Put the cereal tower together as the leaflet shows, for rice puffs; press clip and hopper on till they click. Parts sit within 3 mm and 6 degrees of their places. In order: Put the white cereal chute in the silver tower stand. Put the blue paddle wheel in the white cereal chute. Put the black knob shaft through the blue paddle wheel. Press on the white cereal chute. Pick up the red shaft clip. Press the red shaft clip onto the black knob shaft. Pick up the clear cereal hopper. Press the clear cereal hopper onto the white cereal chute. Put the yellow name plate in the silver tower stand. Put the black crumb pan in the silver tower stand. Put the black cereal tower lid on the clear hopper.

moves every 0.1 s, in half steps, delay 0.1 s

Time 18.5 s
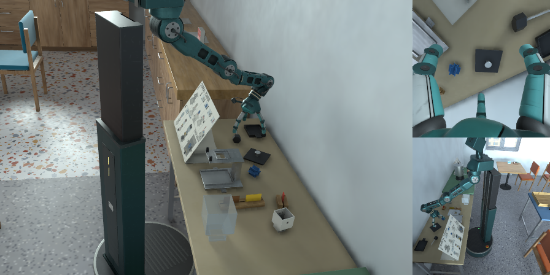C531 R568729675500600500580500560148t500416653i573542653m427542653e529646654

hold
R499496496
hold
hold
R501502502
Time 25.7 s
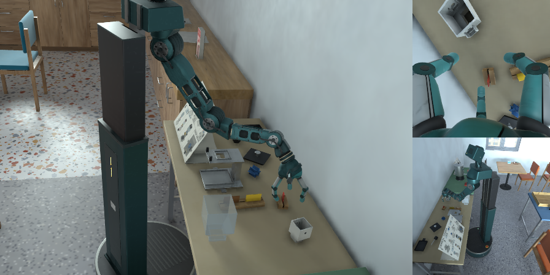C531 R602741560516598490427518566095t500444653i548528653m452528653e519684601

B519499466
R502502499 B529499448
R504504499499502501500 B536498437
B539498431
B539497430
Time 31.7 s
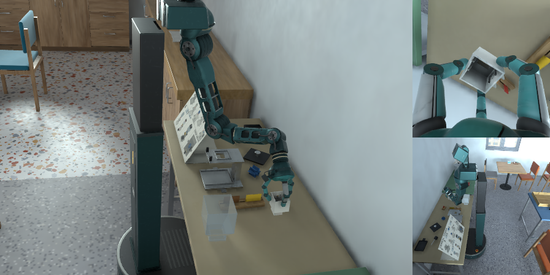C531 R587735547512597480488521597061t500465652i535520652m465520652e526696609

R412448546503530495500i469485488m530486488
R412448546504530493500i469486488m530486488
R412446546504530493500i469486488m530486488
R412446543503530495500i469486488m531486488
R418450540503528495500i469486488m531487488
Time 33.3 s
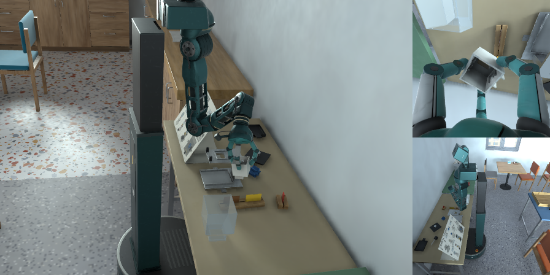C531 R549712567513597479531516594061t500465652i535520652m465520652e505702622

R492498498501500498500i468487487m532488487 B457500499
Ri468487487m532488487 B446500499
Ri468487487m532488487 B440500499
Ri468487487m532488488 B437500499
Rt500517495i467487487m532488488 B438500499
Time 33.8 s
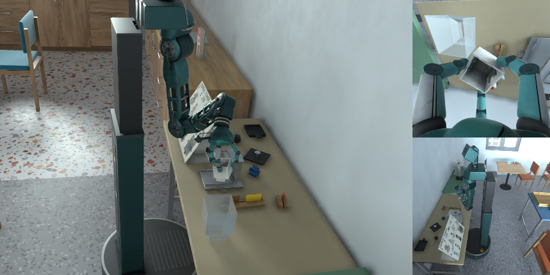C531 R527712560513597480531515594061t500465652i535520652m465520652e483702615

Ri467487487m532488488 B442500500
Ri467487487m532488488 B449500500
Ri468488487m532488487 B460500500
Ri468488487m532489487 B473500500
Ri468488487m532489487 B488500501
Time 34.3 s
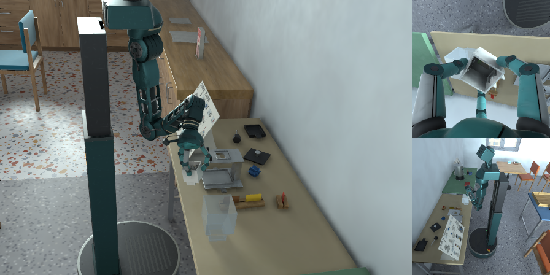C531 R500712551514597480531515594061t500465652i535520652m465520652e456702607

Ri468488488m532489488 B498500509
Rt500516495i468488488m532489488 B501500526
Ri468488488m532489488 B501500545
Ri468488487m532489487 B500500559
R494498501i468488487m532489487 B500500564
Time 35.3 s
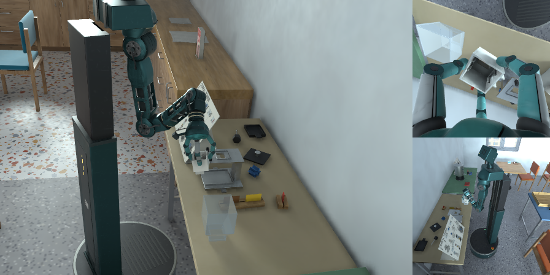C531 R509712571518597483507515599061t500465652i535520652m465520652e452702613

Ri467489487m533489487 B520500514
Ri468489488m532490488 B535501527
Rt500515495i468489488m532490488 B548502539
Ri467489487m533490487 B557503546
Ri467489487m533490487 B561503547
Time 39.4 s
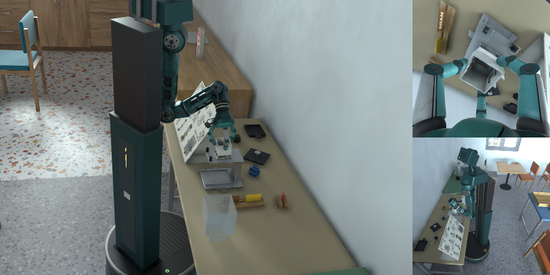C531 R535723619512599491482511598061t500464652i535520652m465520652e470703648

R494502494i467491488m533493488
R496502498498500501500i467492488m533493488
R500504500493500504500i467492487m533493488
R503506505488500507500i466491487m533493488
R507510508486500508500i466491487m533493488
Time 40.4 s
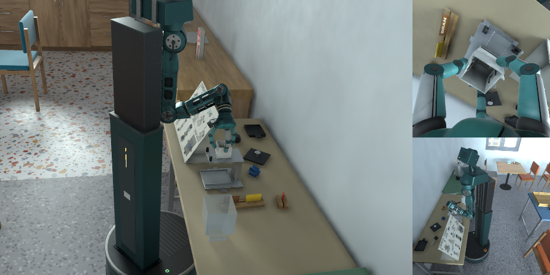C531 R536728620505598480480521596061t500464652i535520652m465520652e470703648

R500510500i467492488m533492488
R500504500i467492488m533492488
Ri467492488m533492488
Ri467492488m533492488
Rt500512496i467492488m533492488
Rt500506498i483494496m517494496
Rt500500501i499500500m501500500
R500496500t500499500i501500500m499500500
R500488500t500499500i501500500m499501500
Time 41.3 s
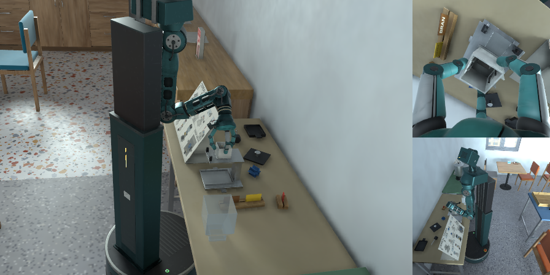C531 R536729620505598479480521596063t500463652i536521652m464521652e469703648

R500474500t500498500i501500500m499501500
R500460500t500497500i501501500m499501500
R500458500t500489500i507504500m493504500
R500468500t500488500i510506500m492505500
R500482500i507504500m495503500
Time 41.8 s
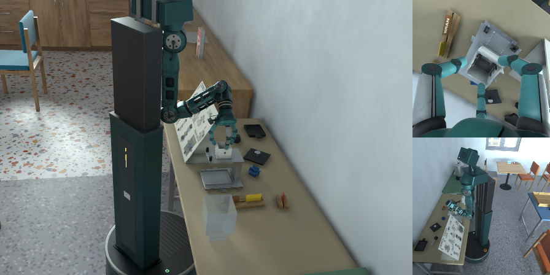C531 R536722620505598479480521596072t500458653i540523652m461523652e473703648

R500492500i501501500
Ri498499500
hold
hold
R509496495501498502500t500506500i496497500m505497500
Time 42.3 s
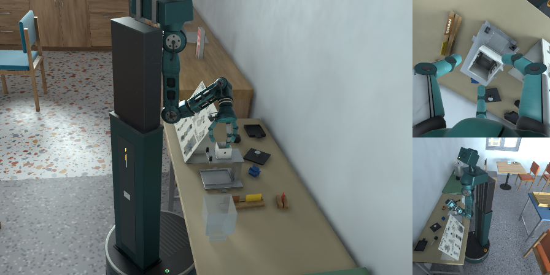C531 R536720620505598479480521596086t500449653i545526652m456526652e474703648

R521488488501492506500t500511500i491495500m510494500
R543478478500484512500t500512500i490494500m510494500
R562472467500476516500t500512500i490494500m510494500
R583468459501468522500t500512500i490494500m510494500
R597468460502462527500t500511500i490494500m510494500
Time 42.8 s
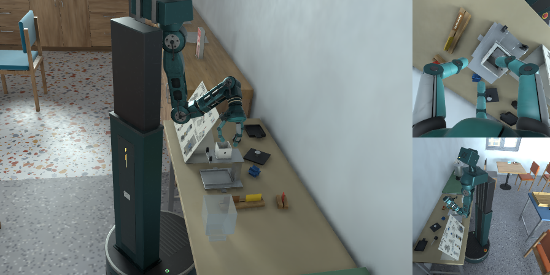C531 R546715615498598480466518592057t500465653i533519652m468519652e486702647

R605470474502456531500t500506500i492495500m504498500
R604472493503452533500t500503500i496498500m504498500
R597474524503450533500t500503499m502499499
R586480552504450530500t500508497i492495497m510494497
R567500572504456528500t500501500i499499500m501500500
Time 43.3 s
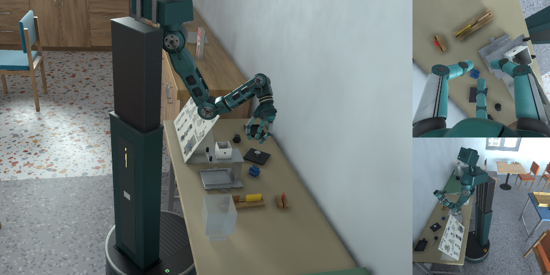C531 R571708613478595477429500570037t500475652i524514652m476514652e515692643

R552522581505462525500t500504499i494496498m506497498
R536552578503466521500t500496502i503501502m497502502
R527574570501470518500t500496501
R517594557500476516500
R513602543500482512500
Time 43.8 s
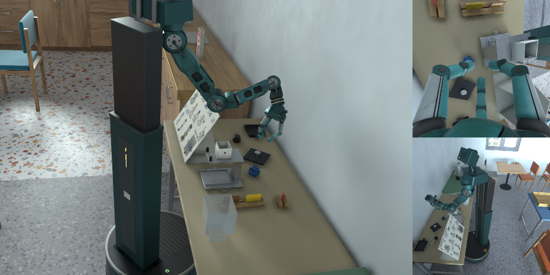C531 R582719632466589470412481545035t500474652i522513653m478513652e525686651

R509610532501486506500
R507610524502490503500
R504602519501494502500
R502588515500496500500
R502564511
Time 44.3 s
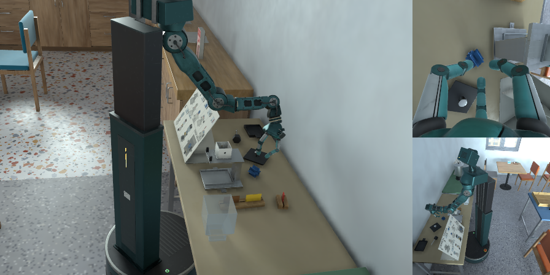C531 R584746639462586467410475536037t500473652i523513653m477513653e525686655

R501538506502498499500
R502516503
R500506500
hold
hold
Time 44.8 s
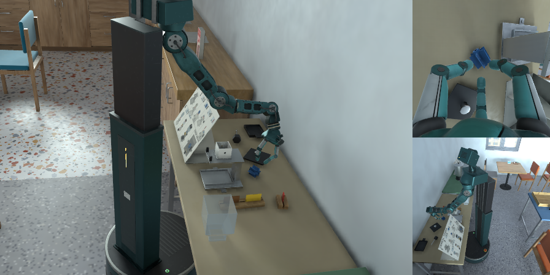C531 R584753640463587467410475535037t500473652i523513653m477513653e526684656

R499508498t500503500i497498500m503498500
R496516498t500505500i495497500m505497500
R495526496t500505500i495497500
R493534495500498500500t500505500i495497500m505497500
R491534492t500505500i495497500m505497500
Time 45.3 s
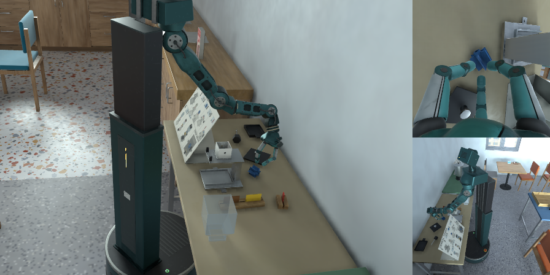C531 R584757639463587467410475535026t500478652i518511653m481511653e526684656

R490530490t500505500i495497500m505497500
R491522492t500505500i495497500m505497500
R493516495t500505500i495497500m505497500
R496508498t500505500i494497499m505497499
Rt500505500i494497499m505497499
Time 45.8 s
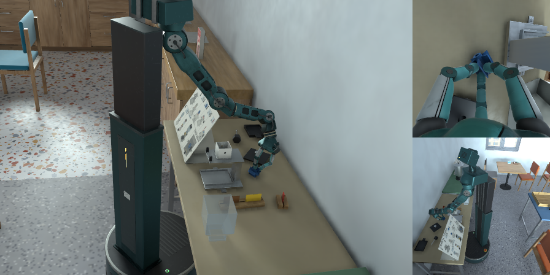C531 R581764638463587466409475534010t500487653i511506653m489506653e526685655

Rt500505500i499499500m505497500
Rt500506500i499500499m505497500
Rt500506499m501500499
R500490500t500513492i481489488m517490488e500490500
R500474500t500524482i466480472m531482472e500472500
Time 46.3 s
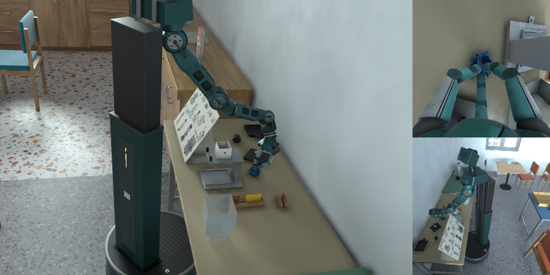C531 R581764638463587466409475534003t500493653i511506653m492504653e526685655

R500458500t500531474i458476457m539477458e500460500
R500450500e498458501
R500452500i459477458e497458499
R500464500e503454501
R500482500e504470500
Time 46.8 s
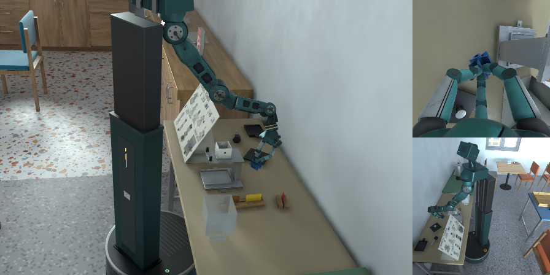C531 R582752638463587466409475534000t500495651i509505652m494503651e525676655

R500494500
hold
hold
hold
R496490498499502498500
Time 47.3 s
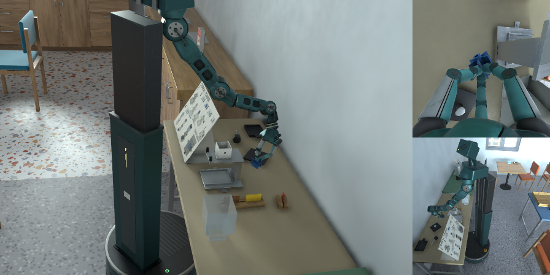C531 R581751638463587466409475534000t500495651i509505652m494503651e526672655

R491478496501504497500
R480458493504506495500
R471440489506510494500
R461422485507512492500
R457412481507516489500
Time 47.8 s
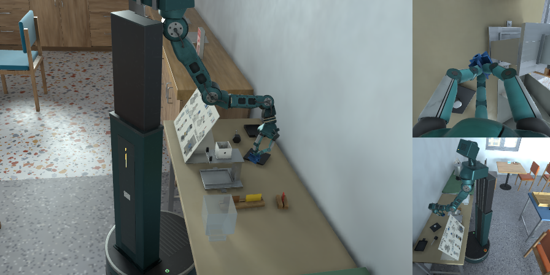C531 R577741636466589471410478538000t500495651i509505652m494503651e517678653

R449414479509518488500
R445418477511520487500
R437424474513522486500
R431430473514524485500
R426434471515526482500m537478460
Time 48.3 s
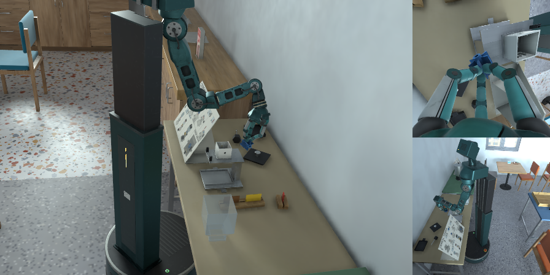C531 R563720631475596485415486551000t500495651i509505652m494503651e502685648

R425436470515528482500
R425450470515528482500
R426470469515526482500
R431494473514524485500
R440512477511520487500
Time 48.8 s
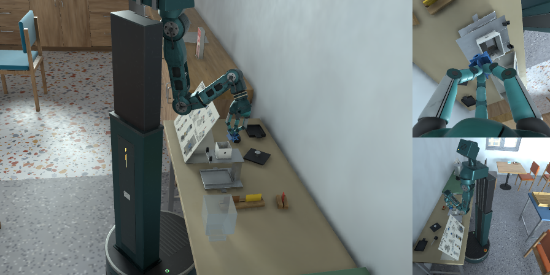C531 R544708623491600503427491568000t500495651i509505652m494503651e488689645

R459520485507514492500
R475518489504508495500
R490510494501504497500
hold
R502500499500500500500
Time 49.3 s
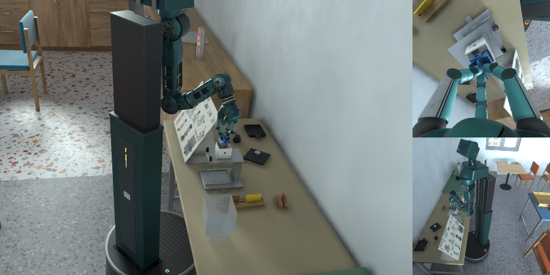C531 R536711620498600509433492574000t500495651i509505652m494503651e475690647

hold
hold
R501506502501500502500
R503512501502500503500
R504518500503498505500
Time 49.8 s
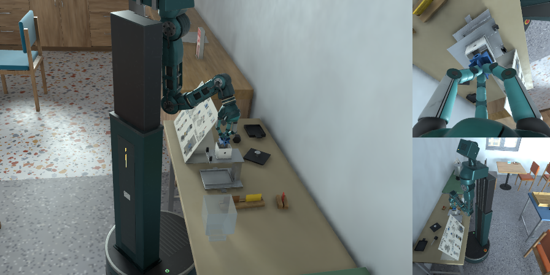C531 R537712620498600509433491574000t500495651i509505652m494503651e475690647

R503522498503498505500
R502518499502498503500
R500514500
R500510500
R500508500
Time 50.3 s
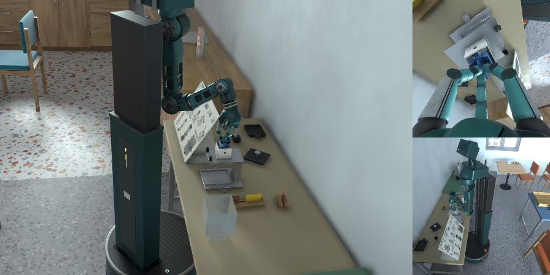C531 R537717620494599511433488573000t500495651i509505652m494503651e476690647

R501504497
R500502496
hold
R501502497497500499500
R500504500495500499500
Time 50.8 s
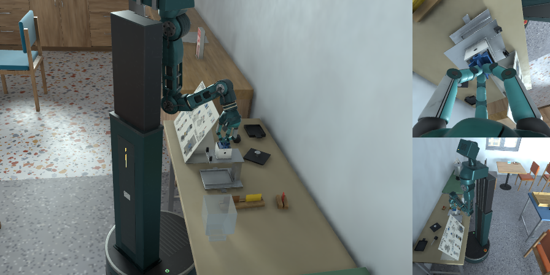C531 R537718620494599511433488573000t500495651i509505652m494503651e475690647

R499506503489500497500
R499510505487500498500
R498514508489500497500
R499518505
R498522504
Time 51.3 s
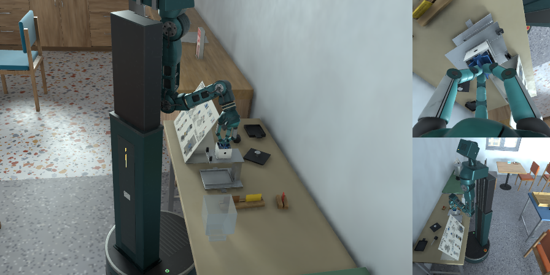C531 R537720620496600503433495574000t500495651i509505652m494503651e471690649

R501522502
R500520500
R500514500
R500510500
hold
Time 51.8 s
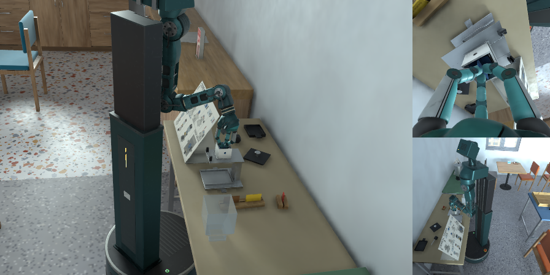C531 R537725621496600503433496574000t500495651i509505652m494503651e468690649

hold
R500502500499500505500t500523483i467481471m531482472
R500500500496500514500t500508495i487493492m512493492
R498496501495500524500t500499500i500500501m499500500
R497494499494500534500t500499500i501500500
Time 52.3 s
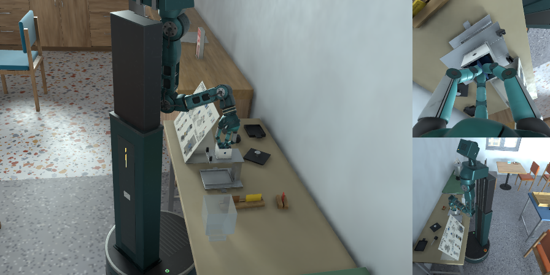C531 R537725621492600501433494574000t500494651i509505653m494503652e470690649

R496494498493500536500t500499499i501500499m499501499
R496494498492500535500t500499499i500500498m499501499
R495494499495500524500t500495500i503501499m495503500
R493496500497500515500t500494501m494503500
Rt500494502i502501499m494503501
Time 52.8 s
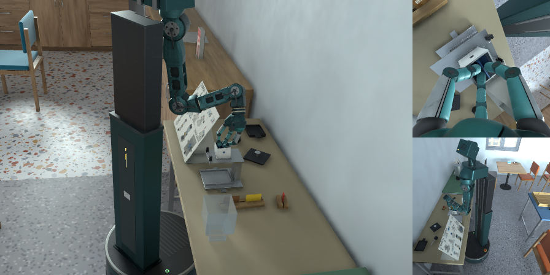C531 R535724620465593496437479575010t500489651i514508653m489506651e483690646

R498496501i500500499m497502501
R501490502i499500500m499500501
R505482501t500499500
R510468501
R511458503
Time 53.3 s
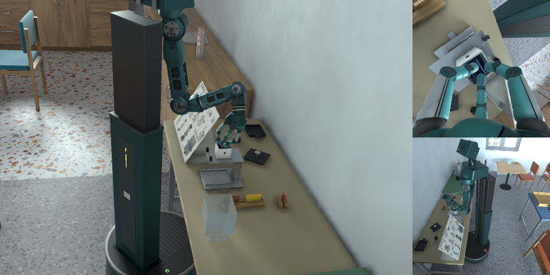C531 R535721620463593495437479575016t500484652i514508653m486508653e485690646

R508460502
R505472501
R504484500
hold
hold
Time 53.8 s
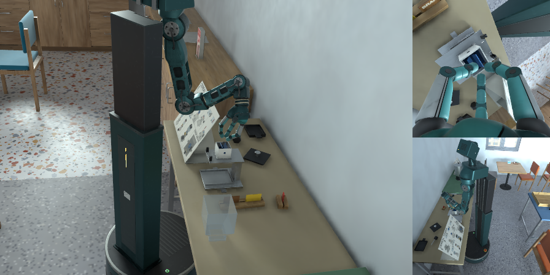C531 R537713621463593495437479575016t500484652i514508653m486508653e491689645

hold
R502498511502498499500t500494500i505503500m496503500
R504496523503494498500t500489500i510506500m491505500
R511500542508490498500t500485500i514508500m487508500
R516506560511486498500t500483500i515509500m485509500
R522520578513484499500t500483500i516509500m484509500
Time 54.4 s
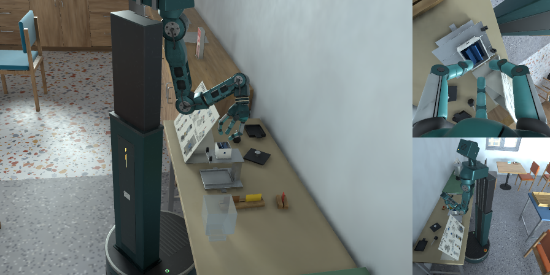C531 R539713627464593497433477570041t500471652i525514653m476514653e491689646

R525534587516484500500t500483500i516509500m484509500
R525542592519482501500t500483500i516509500m484509500
R525546592520482498500t500485500i514508500m485508500
R525546592520482498500t500490500
R525548592519480496500
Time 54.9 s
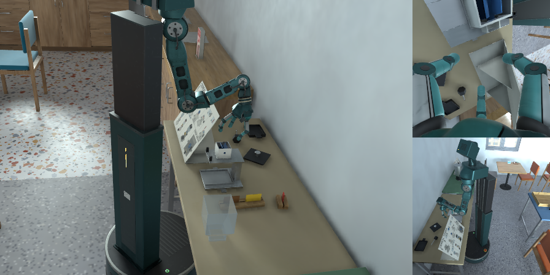C531 R544722647464593503424468557090t500446653i546527653m454527653e491689650

R525546592517480497500
R525548592517482497500
R527548591520482498500
R527548591520482498500
R527546591519482496500
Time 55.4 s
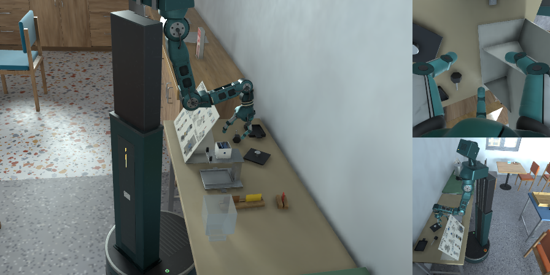C531 R550734672463592511415462537101t500441653i551529653m449529653e495688654

R525546592519482496500
R525548592519480496500
R527546591519482496500
R525542583517484497500
R522536570514486496500
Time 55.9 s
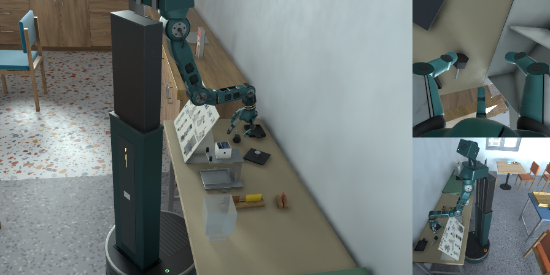C531 R557746696462590519410459515101t500441653i551529653m449529653e503684661

R516526548510490497500
R511516531508494498500
hold
R502502503
R500500500
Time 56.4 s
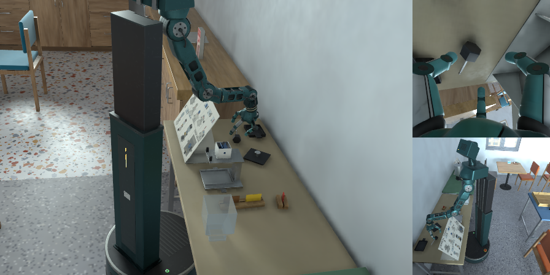C531 R560752708461589523409459505101t500441653i551529653m449529653e509681666

hold
Rt500499500i491495500m509495500
Ri483490501m518490501
Ri485491502m515491502
Ri486492501m514492501
Ri485492500m515491500
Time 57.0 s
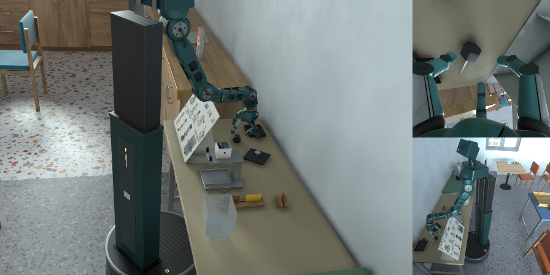C531 R560752708461589523409459505078t500441653i536521654m464521654e509681666

Ri485491499m516491499
Ri488493498m512493498
hold
hold
Ri498499500
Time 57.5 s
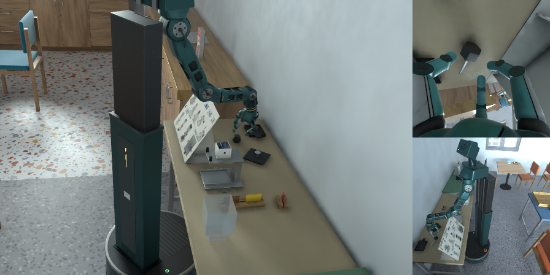C531 R560752708461589523409459505051t500440653i518510652m482510653e509681666

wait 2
R498510501
R497522502
R495536503
R495542503499500498500
R491542505
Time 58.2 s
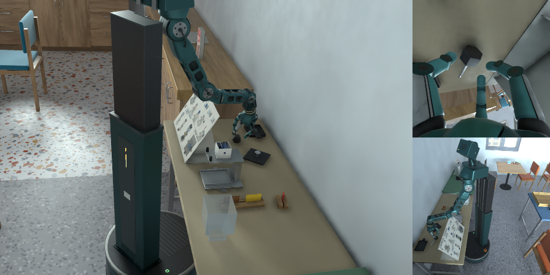C531 R559758708461589523409459505050t500440653i517510653m482510653e509680666

R491534508
R490524506
R493514504
hold
R498502501
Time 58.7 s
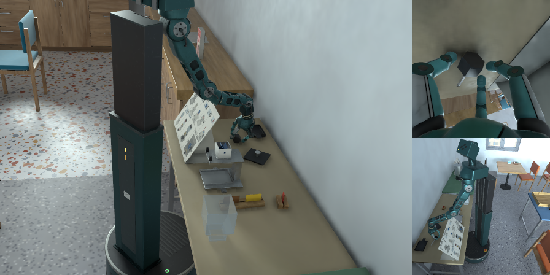C531 R557764709462590523409460505050t500441653i517510653m482510653e510679668

Rt500499500
hold
Rt500501500i491495500m509495500
Rt500517500i487492497m513493498
Rt500525499m512493497
hold
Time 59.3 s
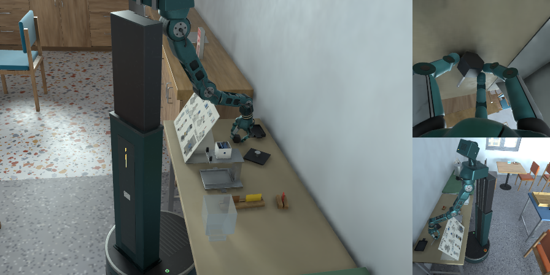C531 R557765709462590523409460505031t500450653i508505652m491505652e510680668

Ri492495496m508496497
Ri487493493m511493494
Ri484491490m515491491
Ri482490488m517490488
Ri481489486m519489486
Ri481489486m519489486
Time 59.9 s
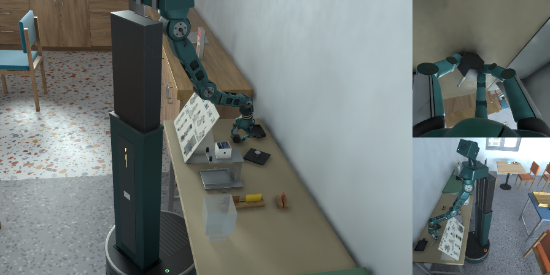C531 R557765709462589523409460505026t500450654i506504651m494503651e510679668

Ri498499499m502499499
hold
hold
R500496500i494497496m505497496
R499488498i492495494m508495494
R496472498i489494493m510494493
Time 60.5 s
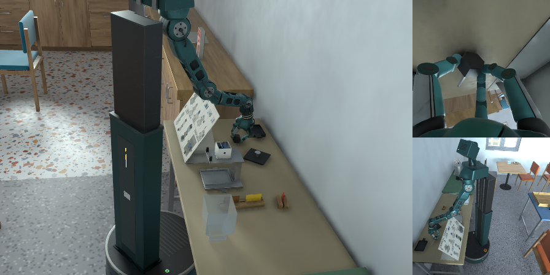C531 R557764709462589523409460505027t500451654i507504652m493504652e510680668

R490454499500496500500i487492491m512493491
R480432498500490500500i485491490m514492490
R466418494501486502500i483490489m516491489
R457410493501482502500i498499499m502499499
R451406491501476502500i498499499
